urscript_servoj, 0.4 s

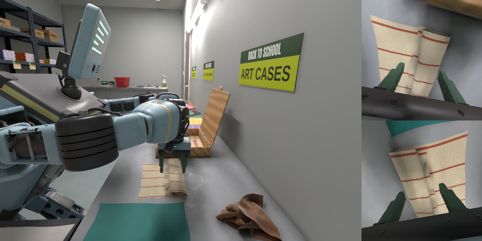R joints 139 32 -99 95 107 -82 -30, 541 -122 63, -4 13 -99, -100 -1 4, 70. L joints 131 11 -89 80 101 -88 -20, 540 -17 63, -5 -12 -99, 100 1 -6, 70. Torso joints 276. Base. Camera 524 -751 398, 7 97 -23, 100 -6 2
servoj([2.4202, 0.5645, -1.7251, 1.6511, 1.8656, -1.4309, -0.5176]) # right
rq_move(93) # right
servoj([2.2920, 0.1850, -1.5470, 1.3934, 1.7587, -1.5429, -0.3419]) # left
rq_move(93) # left
set_torso([0.276])
set_base([0.000, 0.000, 0.0000])

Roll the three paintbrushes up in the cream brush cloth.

servoj([2.4018, 0.5491, -1.7305, 1.6162, 1.8465, -1.4250, -0.5378]) # right
servoj([2.2776, 0.1778, -1.5558, 1.3680, 1.7354, -1.5272, -0.3630]) # left
